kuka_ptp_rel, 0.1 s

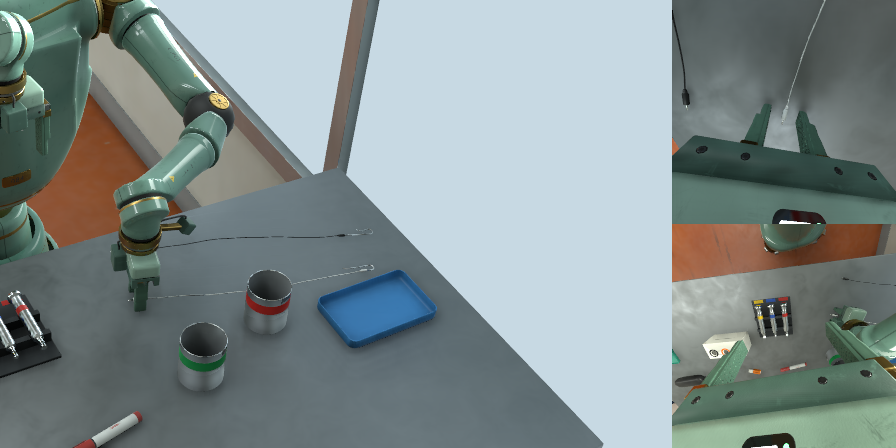R joints 139 36 -99 103 -98 120 -155, 434 -155 309, 0 0 -100, 0 100 0, 110. L joints 82 9 -77 75 110 -118 -9, 536 23 13, -1 1 -100, 93 -36 -2, 36. Torso joints 271. Camera 1693 -767 1385, -52 56 -64, 64 75 14

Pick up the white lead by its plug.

L: PTP_REL {A1 0.05, A2 0.19, A3 -0.22, A4 0.68, A5 -0.26, A6 -0.02, A7 0.47}
L: GRIP(0.0)
